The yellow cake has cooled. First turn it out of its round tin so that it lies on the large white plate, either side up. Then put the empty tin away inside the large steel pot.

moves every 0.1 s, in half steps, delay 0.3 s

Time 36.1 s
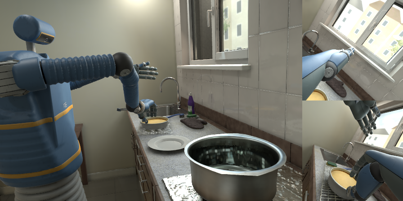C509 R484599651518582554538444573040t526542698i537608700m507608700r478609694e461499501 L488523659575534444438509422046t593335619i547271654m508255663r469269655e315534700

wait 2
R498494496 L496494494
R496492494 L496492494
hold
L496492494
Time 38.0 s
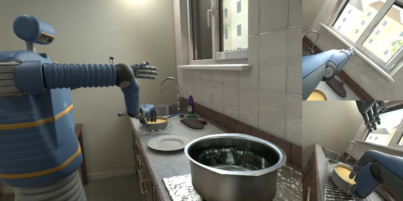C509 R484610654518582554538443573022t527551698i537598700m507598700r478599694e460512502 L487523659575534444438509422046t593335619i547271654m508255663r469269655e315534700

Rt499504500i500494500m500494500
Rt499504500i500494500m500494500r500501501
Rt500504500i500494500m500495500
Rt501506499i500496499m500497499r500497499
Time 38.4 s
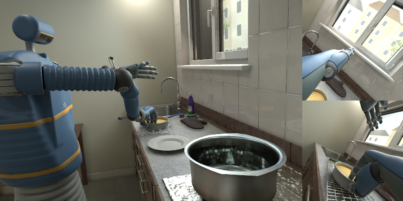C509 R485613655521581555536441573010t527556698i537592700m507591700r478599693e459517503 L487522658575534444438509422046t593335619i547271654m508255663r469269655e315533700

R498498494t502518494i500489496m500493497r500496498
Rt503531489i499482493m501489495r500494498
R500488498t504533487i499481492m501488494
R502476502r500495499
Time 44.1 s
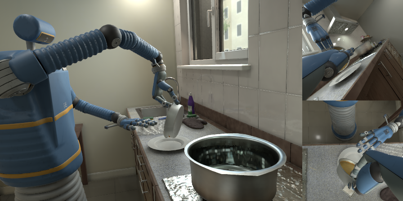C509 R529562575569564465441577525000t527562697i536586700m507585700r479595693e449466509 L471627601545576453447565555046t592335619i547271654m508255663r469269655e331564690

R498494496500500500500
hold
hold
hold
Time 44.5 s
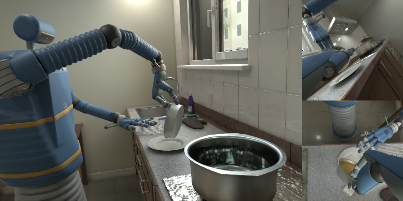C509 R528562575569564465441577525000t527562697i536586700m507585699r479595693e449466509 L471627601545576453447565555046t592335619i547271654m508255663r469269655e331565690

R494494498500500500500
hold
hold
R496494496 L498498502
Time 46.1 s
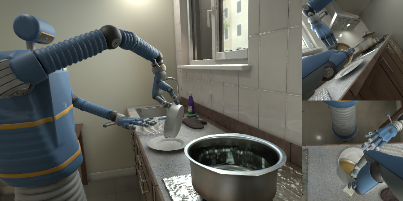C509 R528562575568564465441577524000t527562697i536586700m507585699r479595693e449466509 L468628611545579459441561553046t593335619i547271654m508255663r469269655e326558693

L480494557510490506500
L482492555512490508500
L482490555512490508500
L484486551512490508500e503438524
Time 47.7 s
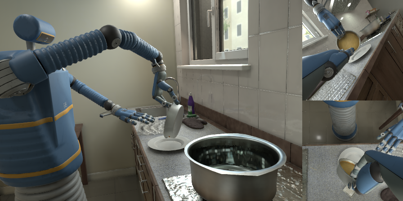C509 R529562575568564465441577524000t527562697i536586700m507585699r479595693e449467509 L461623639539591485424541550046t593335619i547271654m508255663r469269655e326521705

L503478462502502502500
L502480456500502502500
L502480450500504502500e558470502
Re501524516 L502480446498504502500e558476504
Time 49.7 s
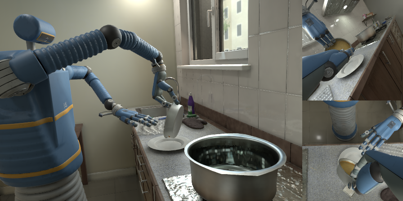C509 R528562575568564465441577524000t527562697i536586700m507585699r479595693e449466509 L464618607534592479425540552046t592335619i547271654m508255663r469269655e360508707

hold
hold
hold
hold
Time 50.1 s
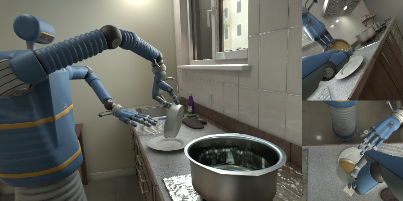C509 R528562575568564465441577524000t527562697i536586700m507585699r479595693e449466509 L464618605534591477425541552046t592335619i547271654m508255663r469269655e360509707

hold
hold
hold
hold
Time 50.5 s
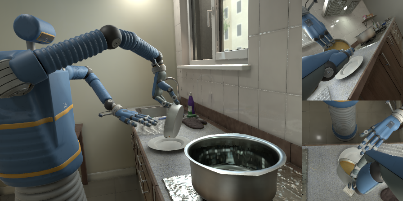C509 R528562575568564465441577524000t527562697i536586700m507585699r479595693e449466509 L464618605534591477425541552046t592335619i547271654m508255663r469269655e360509707

hold
hold
hold
hold
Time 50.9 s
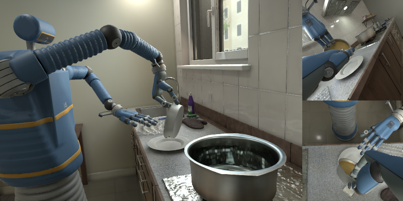C509 R528562575568564465441577524000t527562697i536586700m507585699r479595693e449466509 L464618605534591477425541552046t592335619i547271654m508255663r469269655e360509707

R496496498498496500500 L504498494
R496496500494492498500e499534524 L516500489498500496500
R496500504486484493500e499544530 L535506477496500494500
R498504506480476489500e503554532 L555512468492500490500
R510508504477474483500e507564530 L574516457491498486500
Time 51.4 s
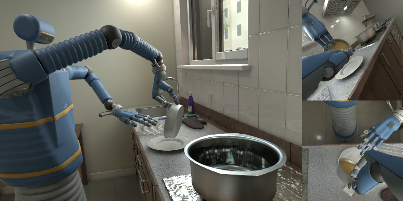C509 R528562575569564465440577523000t527562697i536586700m507585699r479595693e449466509 L464618605534591477425541552046t593335619i547271654m508255663r469269655e361509707

R524510499475476477500e509572524 L586520449487498481500
R546510492479484467500e511572522 L594522444487498479500
R561510486484492459500t503531487r500498500e509572518 L598524442485498479500
R561512484488496455500e507566518 L598524440487498479500
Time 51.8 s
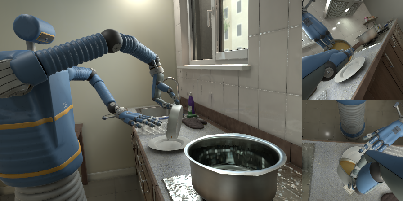C509 R530563576576556467443582508000t527562697i536586700m507585699r479595693e450471511 L474621600538589474427546551046t592335619i547271654m508255663r469269655e369512705

R551512486490498454500e505564518 L598524442487498479500
R520514493490498454500r500498499e503560516 L596524442487498479500
R492512498492498456500e503556518 L590524447487498479500
R474510503493498464500e502550512 L570522457489498482500
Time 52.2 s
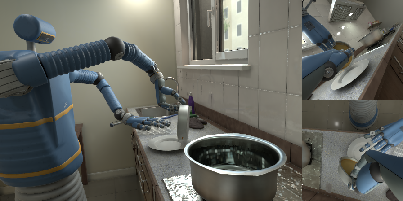C509 R540565575587536467461592497000t527563697i536586700m507584699r479594693e452479512 L490625591547582468432557546046t592335619i547271654m508255663r469269655e384522700

R470506503497498474500e502544512 L547518470493498486500
R478500501499500484500e500538512 L523512483496498490500
L510504490
hold
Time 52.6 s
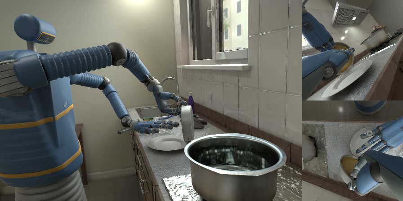C509 R541566575593514466483598492000t527562697i536586700m507584699r479592692e453485513 L504629583555575462438567542046t592335619i547271654m508255663r469269655e397532692

hold
L498496498500500500500
L498496498
hold
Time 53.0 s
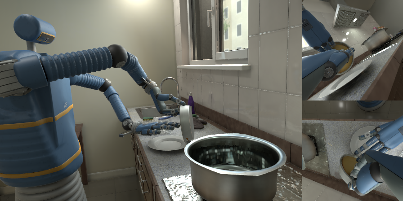C509 R539566575593509466487599492000t527562697i536586700m507584699r479592692e453488512 L507630582557572462440569540046t592335619i547271654m508255663r469269655e400535689

hold
hold
R498494496
R498494496498500498500
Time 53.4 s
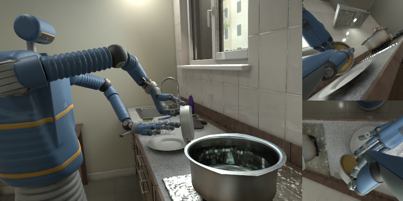C509 R539567575593509466487599492000t527562697i536586700m507584699r479592692e453488512 L507630582557572461440569540046t592335619i547271654m508255663r469269655e400535689

R492496496498498494500 L496498498
R484502497496494488500 L492500498
R474506499497492482500e498520512 L488504500
R470508501495492478500e498530510 L486506499
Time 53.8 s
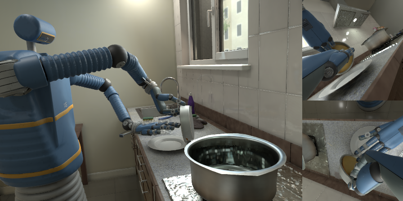C509 R539566575593509466487599492000t527562697i536586700m507584699r479592692e453488512 L507630582557572461440569540046t592335619i547271654m508255663r469269655e400535689

R466510501495492476500e502546512 L482510501
R460512502493496474500e499566514 L476516503
R456514504495498474500e499578514 L468520505
R454514506495500476500e499590514 L458522506502500502500e494510500
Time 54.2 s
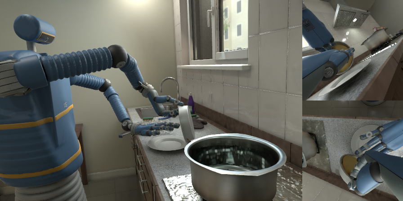C509 R536567576595500469497599489000t527562697i536586700m507584699r479592692e453488513 L505631582557572461440569540046t592335619i547271654m508255663r469269655e399536689

R458512506495500478500e498592512 L452520508504500504500e480506509
R464510505495500480500e496588512 L448516510504500506500e486502505
R470510501497500480500e492578512 L450512510504500506500e477498513
R474508499497500484500e492568512 L454508508504500506500e480496511
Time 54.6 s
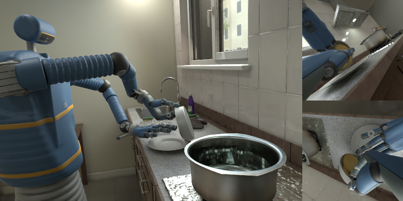C509 R530570577595487471509599487000t527562697i536586700m507584699r479592692e454497513 L500635583557573462440569540046t592335619i547271654m508255663r469269655e397537690

R480506499499500486500e489552514 L464504507
R484502499498500490500e490540512 L476500503
Re492530510 L486500499
Lm500499499
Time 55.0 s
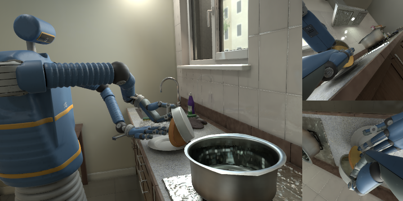C509 R525571578593478471518597485000t527562697i536586700m507584699r479592692e454508513 L493638585555575463437566541045t592335619i547271654m508256663r469269655e393537692

Lm500499498
hold
hold
R498488496 L494494500502500502500m500498498
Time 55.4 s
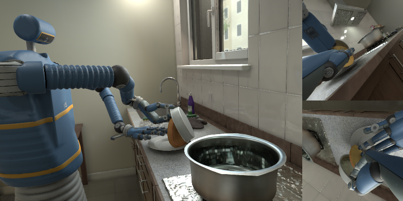C509 R524572578592475471521596484000t527562697i536586700m507584699r479592692e454512513 L491638586554576464437565542045t592335619i547271654m508256663r469269655e392536693

R498480496 L490492502504500504500
R504464496500500502500 L480490505506500508500
R510450494502500506500 L472490509508500512500
R522438491504500512500 L461490513511500516500
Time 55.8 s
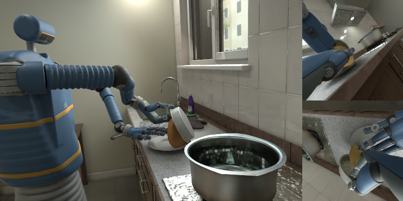C509 R524571578592475471521596484000t527562697i536586700m507584699r479592692e454513513 L490638586554576464437565542046t592335619i547271654m508255662r469269655e391536693

R532428489503500516500 L455486514515500521500m499499499
R543424488505502518500 L449484516517500525500
R549424486505502520500 L447478516519502529500
R557428484505500522500e513472476 L443478518519502531500m500499499r500498498
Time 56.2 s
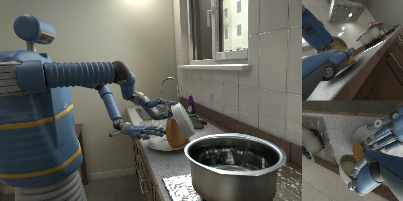C509 R526565577594479472517597485000t527562697i536586700m507584699r479592692e456507511 L486638588548581468432558545046t592335619i547271654m508255662r469269655e389532695

R561432484505500524500e513480476 L441478516519502531500m500500501r500497497e508420510
R563438482505500524500e509486480 L441478514519502529500e516422501
R563442482505500522500e504482490 L442478512519502527500e524418499
R563446482505500520500e498480498 L441482514517502523500m501499498
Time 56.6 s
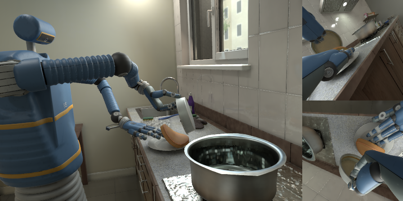C509 R534554576595492470505599488000t527562697i536586700m507584699r479592692e458498506 L477636592535591477424542550046t592335619i547271654m507255662r469270657e388522698

R563452484505498520500e496484502 L441486514515500519500m500500499r501498497
R563454484505498520500e494492512 L441490514510500512500
R561460482505498522500 L437494514
R553466480503498520500 L433496513r500497498
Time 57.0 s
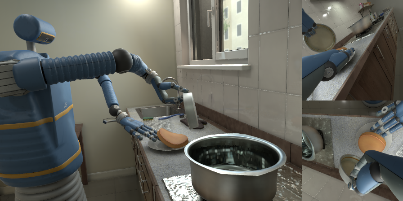C509 R545547574595506470491599491000t527562697i536586700m507584699r479592692e460494502 L467634595521597485420526554046t592335619i547271654m508255662r469269656e390509699

R543472478503498518500 L427498513
R529478471503498516500 L423496513500500498500
R519482463503500516500 L417496513498500496500
R512486458503500514500 L413490515
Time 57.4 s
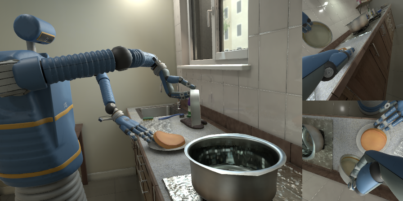C509 R555542571594519470478597493000t527562697i536586700m507584699r479592692e460492502 L457634598517598488418520554046t592335619i547271654m507255662r470267654e387504700

R508488460504500512500 L411484515498500496500r499501500
R503492468504500508500 L419478513496500494500
R501494476502500506500 L430476509496500494500
L452482506496500496500r500501500
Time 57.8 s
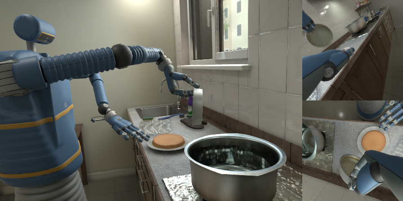C509 R558540567591529471469595495000t527562697i536586700m507584699r479592692e460489500 L445633600519597487419523554046t592335619i547271654m507255662r470268655e374507704

Lr500501501
L490494500r500495493
hold
R496498496500500500500
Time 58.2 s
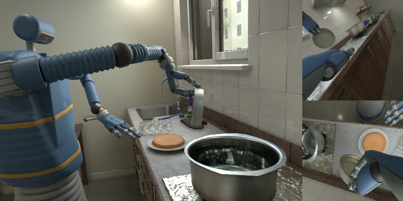C509 R559540563590532472465594496000t527562697i536586700m507584699r479592692e462488497 L435630602523596485420527553046t592335619i547271654m507255662r470275664e354509708

L496498498500500500500
hold
hold
L498496498
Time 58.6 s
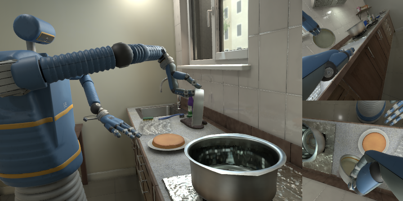C509 R559540563590532472465594496000t527562697i536586700m507584699r479592692e462488497 L434630602522596485420527553046t592335619i547271654m507255662r470274662e352509708

hold
hold
hold
R494498494
hold
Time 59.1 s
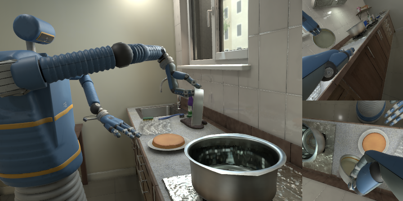C509 R559540563590532472465594496000t527562697i536586700m507584699r479592692e462488497 L434630602523596485420527553046t592335619i547271654m507255662r470274662e352510708

hold
R496496496500500502500
hold
hold
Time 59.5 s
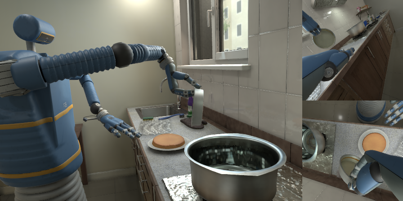C509 R559540563590532472465594496000t527562697i536586700m507584699r479592692e462488496 L434630602523596485420527553046t592335619i547271654m507255662r470274662e352510708

hold
R496478494504502500500e493506518 L496494508
R496456492506506500500e489496518 L493488518
R497424486512510500500e487476518 L489480532e410512501
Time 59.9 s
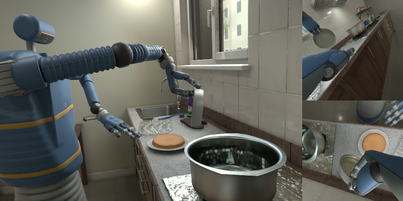C509 R559540563590533472464593495000t527562697i536586700m507584699r479592692e462488497 L434630602523596485420527553046t592335619i547271654m507255662r470274662e352510708

R495398482514514503500e481460521 L486472542500500500500e376524497
R495384476518516503500e479450523 L482470545e366524489
R495382472520518505500e477448523 L484466547e382514487
R495386470520518505500e475450525 L484466547
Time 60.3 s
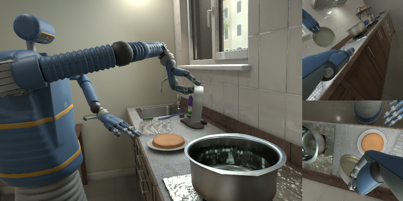C509 R559534562589535470464593500000t527562697i536586700m507584699r479592692e462487496 L434629605522596485420527554046t592335619i547271654m507255662r470274662e346510708

R497390464520520503500 L486466552
R496386458522522503500 L486470550
R492380446524524503500 L486472548
R491374430530530505500 L486474542
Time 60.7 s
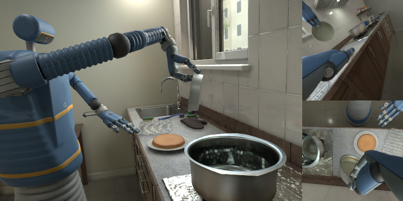C509 R558516558584541466461591513000t527562697i536586700m507584699r479592692e460478496 L431624613522596484420527554046t592335619i547271654m507255662r470274662e326513706

R490370408538536507500e485436473 L489478534
R489378381544542510500e500444440 L491484522502500500500
R489396359548546510500e516460397 L496492510
R488424341550548510500e534484357
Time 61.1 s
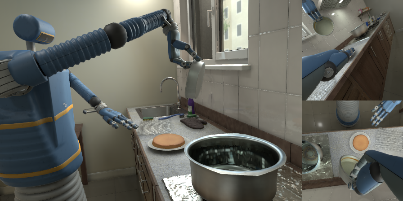C509 R557499550578549461461587531000t527562697i536586700m507584699r479593692e457467494 L429620620523596484420528554046t592335619i547271654m507255662r470274662e317507705

R488456331550548510500e541512331
R489484327550548510500e539538315
R487512325548546512500e531558311
R487532327546544512500e521574313
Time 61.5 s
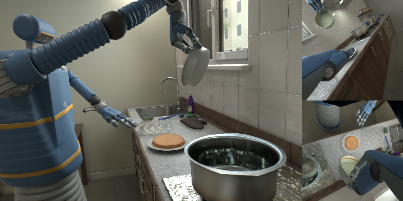C509 R555484530565563458468573561000t527562697i536586700m507584699r479593692e460460477 L429619623523596484420528554046t592335619i547271654m507255662r470274662e315503704

R485550329546542514500e509588314
R485564331544542514500e495598320
R484576333544542514500e483604325
R484586337544542514500e470612333
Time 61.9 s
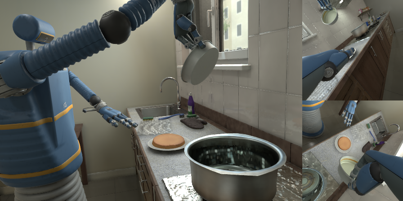C509 R553486503552577462483552583000t527562697i536586700m507584699r479593692e465467445 L429619623523596484420528554046t592335619i547271654m507255662r470274662e315503704

R486594341542540512500e456614338 L498498498
R486600343542538512500e442612344
R486606345542538512500e432610353
R486608349542538512500e421606363
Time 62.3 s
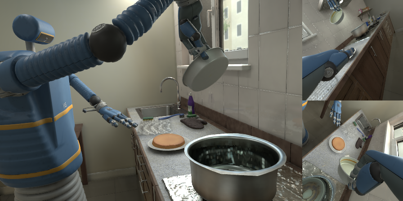C509 R551498479539588472501530595000t527562697i536586700m507584699r479593693e463483415 L429619623523596484420528554046t592335619i547271654m507255662r470274662e315503704

R486610355542540512500t503530488e415602377
R485610359542540512500e401580378
R485612363544540512500e383548375
R485612365546542512500e371528379
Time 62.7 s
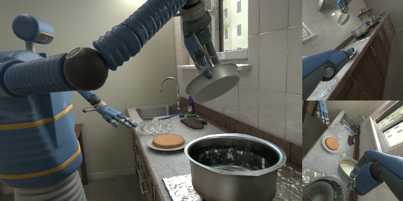C509 R548515456530594486520509598000t527562697i536586700m507584699r479594693e453500389 L429619623523596484420528554046t592335619i547271654m507255662r470274662e315503704

R485612369548544512500e366512389
R487610377552548512500
R488598395550546510500
R491580416544542510500
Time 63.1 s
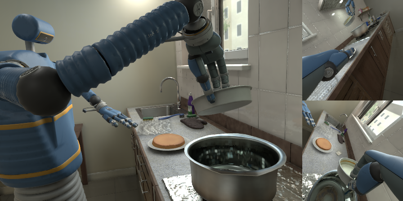C509 R546534436522597502541489590000t527562697i536586700m507584699r479594693e435511369 L429619623523596485420527554046t592335619i547271654m507255662r470274662e315503704

R492554442534532507500
R493532464522524505500
R495514484512514502500
hold
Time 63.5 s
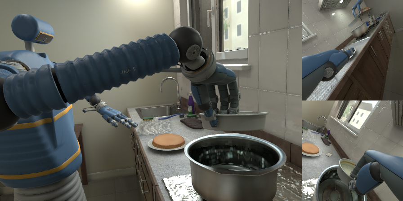C509 R545549421519595523562470572000t527562697i536586700m507584699r479594693e415514355 L429619622523596485420527554046t592335619i547271654m507255662r470274662e315503704

hold
R498496502
hold
hold
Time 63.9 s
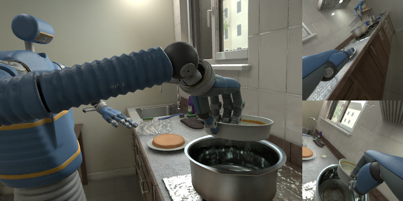C509 R544552418519594529568466565000t527563697i536586700m507584699r479593693e409515352 L429619622522596485420527554046t592335619i547271654m507255662r470274662e316503704

hold
hold
R498494504502500498500
R498492508 L496500504
R498492510 L496502504
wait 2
L498498502
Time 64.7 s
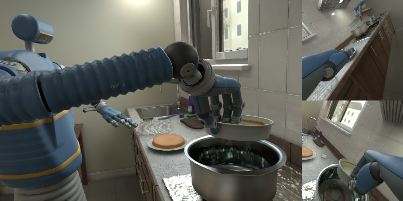C509 R544552418519594529568466565000t527563697i536586700m507584699r479593693e409515352 L429619623523596485420527554046t592335619i547271654m507255662r470274662e315503704

hold
hold
hold
R498508504
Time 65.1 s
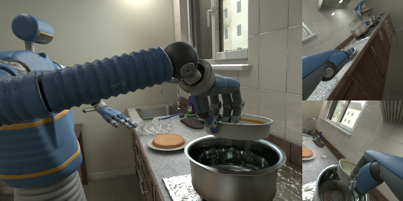C509 R544552419519594529568466565000t527563697i536586700m507584699r479593693e409515352 L428619623523596485420527554046t592335619i547271654m507255662r470274662e315503704

R498522506
R500552512498500500500
R499576516e512528508
R501596520496500502500e518536513
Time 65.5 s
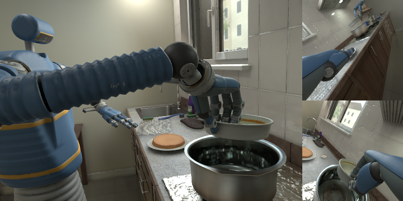C509 R545553419519594529568466564000t527563697i536586700m507584699r479593693e409515352 L428619623523596485420527554046t592335619i547271654m507255662r470274662e315503704

R501604520496500504500
R503600518494500506500
R505592514492498508500
R505580514490498508500
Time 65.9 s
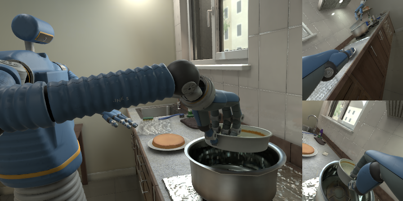C509 R545565421518595527569468565000t527562697i536586700m507584699r479593693e410517353 L428619623523596485420527554046t592335619i547271654m507255662r470274662e315503704

R506570510488498510500
R506560510485500513500
R504554508481500515500
R506550510479498519500e564510543
